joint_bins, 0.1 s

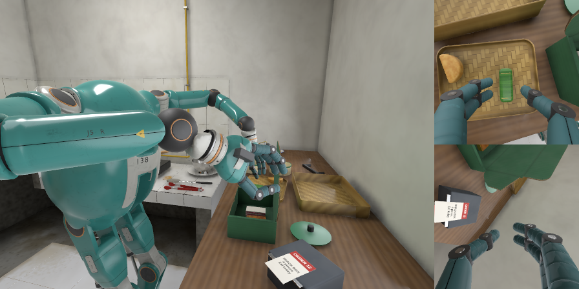R joints 60 77 -46 109 78 -31 -12, 589 -201 268, 68 55 -48, 11 57 81, 22, tips 0 -20 146, 12 19 147, -12 19 147. L joints 83 78 -88 106 -100 52 -54, 509 307 89, 29 -8 -95, -25 -97 1, 46, tips 0 32 145, 12 -31 146, -12 -31 147. Torso joints 473. Base. Camera 596 -640 436, -28 93 -22, 96 29 0

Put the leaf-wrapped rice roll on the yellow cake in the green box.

128 128 128 128 128 128 128 44 128 128 128 128 128 128 128 128 128 124 124 127 126 121 125 135 95 128 128 128 128 128 128 128 128 128 128 128 128 128
